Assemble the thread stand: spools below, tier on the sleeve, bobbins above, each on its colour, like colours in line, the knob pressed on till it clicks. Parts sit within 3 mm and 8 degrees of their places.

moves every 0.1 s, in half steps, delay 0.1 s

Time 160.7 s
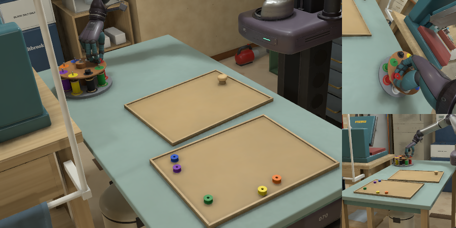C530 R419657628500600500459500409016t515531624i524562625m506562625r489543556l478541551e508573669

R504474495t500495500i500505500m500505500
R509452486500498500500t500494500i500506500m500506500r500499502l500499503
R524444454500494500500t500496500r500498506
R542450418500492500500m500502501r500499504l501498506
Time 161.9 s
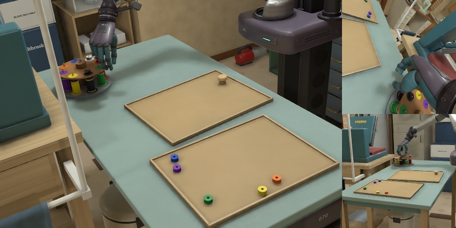C530 R439647586500600500472500404029t515525624i524569625m507568625r490540566l479539560e510556656

R567498369500488500500
R567498369497488501500
R567498369497488501500
R567498369497488501500
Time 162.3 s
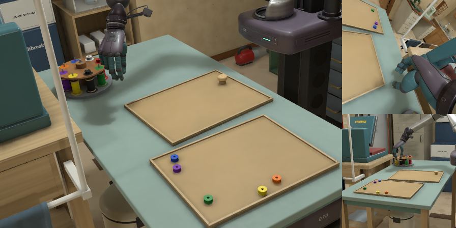C530 R448647567500600500478500402029t515525624i524569625m507568625r490540566l479539560e509553648

R567498369500488500500
R567498369500488500500
R567498369500488500500
R567498369500488500500
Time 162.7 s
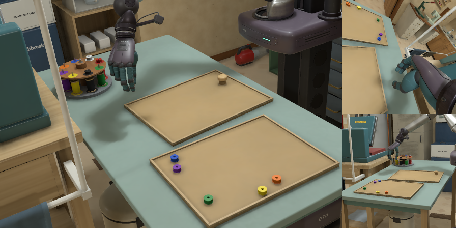C530 R458647546500600500484500401029t515525624i524569625m507568625r490540566l479539560e507551636

R565498369500488500500
R565498369500488500500
R566500371500488500500
R566498371499488502500
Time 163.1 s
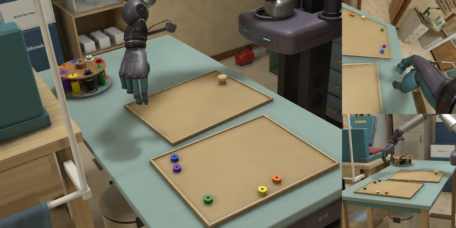C530 R470647522500600500492501400029t515525624i524569625m507568625r490540566l479539560e506551617

R566498371499488502500
R567498369497488501500
R567498369498488499500
R566498371498488499500e514534402
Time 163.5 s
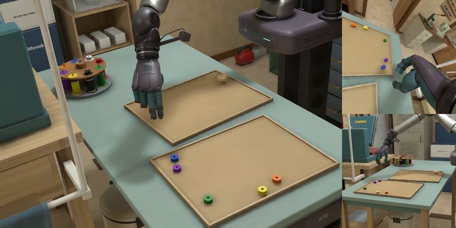C530 R480647501500600500499500400029t515525624i524569625m507568625r490540566l479539560e508554600

R566498371500488500500e519538400
R566498371499490502500e524544398
R566498371499490502500e529548395
R566500371499488502500e535556396
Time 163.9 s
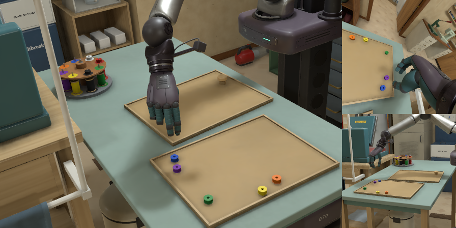C530 R491647479500600500505500400029t515525624i524569625m507568625r490540566l479539560e512560584

R565510373500488500500
R562524376498488499500
R558548387498490499500
R550572403497492501500
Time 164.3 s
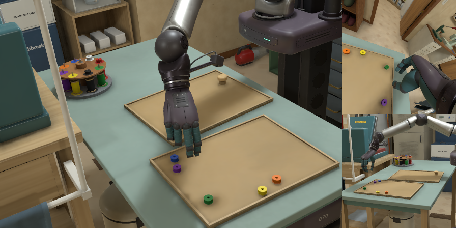C530 R500649461500600501511500401029t515525624i524569625m507568625r490540566l479539560e517569571

R537588431
R525592456
R512580479
R505560491
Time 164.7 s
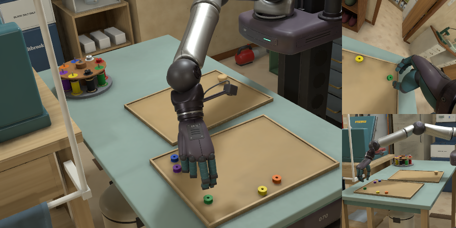C530 R506665449500600500514500401029t515525624i524569625m507568625r490540566l479539560e523587557

R503536499500500500500
hold
hold
hold
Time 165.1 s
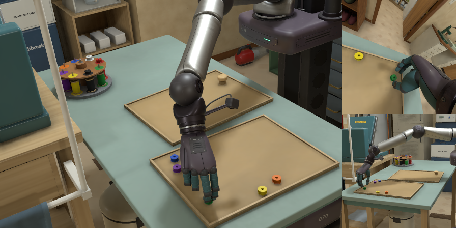C530 R506669449500600500514500401029t515525624i524569625m507568625r490540566l479539560e524591556

R501498503
hold
R501504503
R501514503
R501522503
R501524503
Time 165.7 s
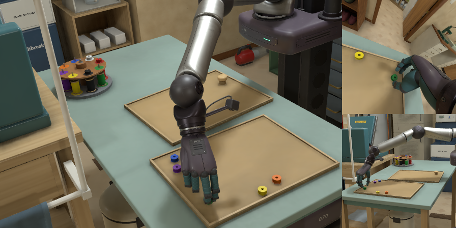C530 R506671449500600500514500401029t515525624i524569625m507568625r490540566l479539560e524591556

R501518503t500505500i500491501m500494500
R501514503
Rt500505500i500495500m500494500
Rt500505500i500497499m500496500
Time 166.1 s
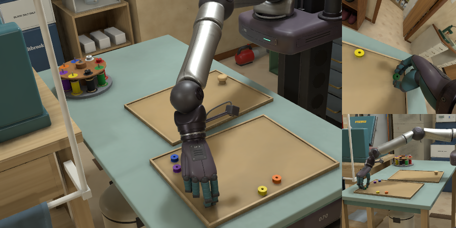C530 R506674449500600500514500401019t515529624i524562626m507563626r490540566l479539560e524594556

Rt501500500i500497500m500499500
Rt501505498i499495499m500497498r500500499l500500499
Rt501509497i499493498m499495497r500500497l500500497
Rt501511497l501500497
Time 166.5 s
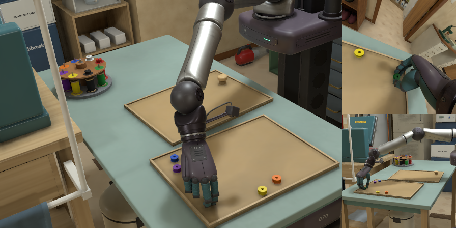C530 R506675448500600500514500401015t515530624i524559626m506561625r490540565l479539559e524594556

Rt500508498i499496499m500498499r500500497
Rr500500497l501501497
hold
Rr500500497
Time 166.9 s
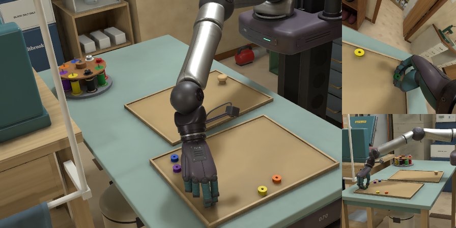C530 R506675448500600500514500401015t515530624i524560626m506561625r491540562l479539555e524594556

R500498504r499500497l500500498
R498498506
Rr500501497l500500498
hold
R500498504
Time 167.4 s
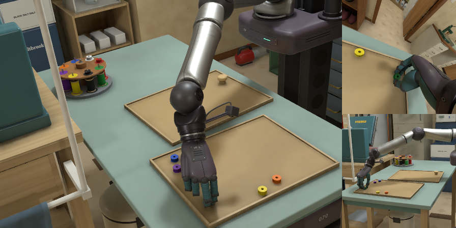C530 R506675449500600500514500401015t515530624i523560626m507561625r490540559l479540553e524594556

Ri499495498r499501499l500501499
hold
R500494504
R500474504500502500500r500501499l500501499
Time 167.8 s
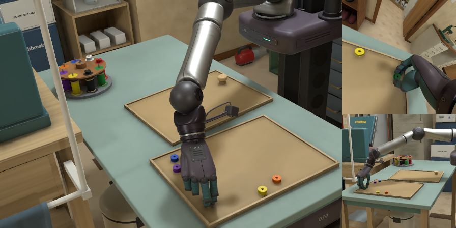C530 R506675449500600500514500401015t515530624i523560625m507561625r490542557l478541552e524594556

R500448504500504500500
R496412511500510500500
R491386524500514500500
R478376547500518500500
